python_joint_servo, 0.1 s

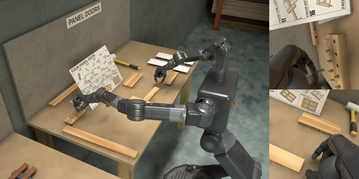R joints 69 77 -67 125 64 -58 63, 446 -262 65, 2 31 -95, 100 -6 0, 15, tips 15 26 125, 15 67 125, 7 44 74, -10 40 66, -21 39 60. L joints 96 25 -110 53 40 -39 12, 778 299 77, 46 68 -58, -83 56 0, 0, tips 17 -35 106, 19 -54 108, 6 -44 67, -10 -41 61, -21 -41 55. Torso joints 268. Base. Camera -106 1271 1100, 36 -74 -57, -89 -45 1
right.servo_j([1.206, 1.337, -1.166, 2.184, 1.111, -1.005, 1.099])
right.gripper.move(0.015)
right.move_thumb(0.015, 0.026, 0.125)
right.move_index(0.015, 0.067, 0.125)
right.move_middle(0.007, 0.044, 0.074)
right.move_ring(-0.010, 0.040, 0.066)
right.move_little(-0.021, 0.039, 0.060)
left.servo_j([1.671, 0.439, -1.923, 0.930, 0.691, -0.682, 0.201])
left.gripper.move(0.000)
left.move_thumb(0.017, -0.035, 0.106)
left.move_index(0.019, -0.054, 0.108)
left.move_middle(0.006, -0.044, 0.067)
left.move_ring(-0.010, -0.041, 0.061)
left.move_little(-0.021, -0.041, 0.055)
torso.move(0.268)
base.move(0.000, 0.000, 0.000)

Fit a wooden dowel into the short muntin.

right.servo_j([1.200, 1.331, -1.170, 2.182, 1.099, -1.001, 1.105])
right.gripper.move(0.010)
right.move_thumb(0.015, 0.032, 0.125)
right.move_index(0.015, 0.063, 0.126)
right.move_middle(0.007, 0.043, 0.074)
right.move_ring(-0.010, 0.040, 0.065)
left.servo_j([1.677, 0.455, -1.911, 0.963, 0.713, -0.699, 0.209])
left.move_thumb(0.018, -0.037, 0.106)
left.move_index(0.019, -0.052, 0.106)
left.move_middle(0.006, -0.044, 0.068)
left.move_ring(-0.010, -0.042, 0.061)
